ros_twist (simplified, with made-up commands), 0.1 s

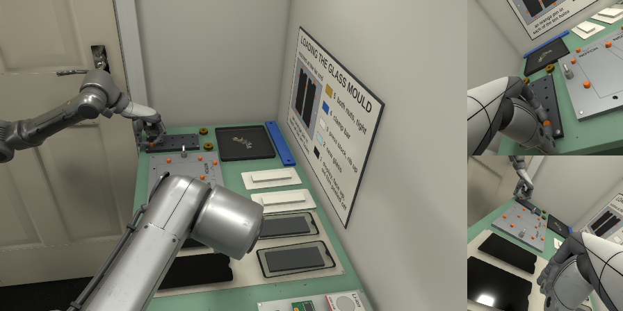R 639 -58 92, 2 12 -99, 17 98 12, 0, tips 22 47 87, 19 51 134, 7 47 80, -11 44 72. L 483 419 5, 6 -6 -100, -97 -24 -5, 1, tips 18 -38 122, 19 -62 124, 7 -47 73, -11 -44 65. Base. Camera 581 -498 611, 14 80 -58, 99 -15 2

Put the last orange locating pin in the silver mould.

right_twist: {linear: {x: 0.000, y: 0.000, z: 0.000}, angular: {x: 0.00, y: 0.00, z: 0.00}}
right_gripper: {position: 0.000}
right_thumb: {thumb_x: 0.000, thumb_y: 0.000, thumb_z: 0.000}
right_index: {index_x: 0.000, index_y: 0.000, index_z: 0.000}
right_middle: {middle_x: 0.000, middle_y: 0.000, middle_z: 0.000}
right_ring: {ring_x: 0.000, ring_y: 0.000, ring_z: 0.000}
left_twist: {linear: {x: 0.001, y: 0.000, z: 0.006}, angular: {x: 0.00, y: 0.00, z: 0.00}}
left_gripper: {position: 0.000}
left_thumb: {thumb_x: 0.000, thumb_y: 0.000, thumb_z: 0.000}
left_index: {index_x: 0.000, index_y: 0.000, index_z: 0.000}
left_middle: {middle_x: 0.008, middle_y: 0.000, middle_z: 0.014}
left_ring: {ring_x: 0.000, ring_y: -0.001, ring_z: 0.010}
cmd_vel: {linear: {x: 0.000, y: 0.000}, angular: {z: 0.00}}
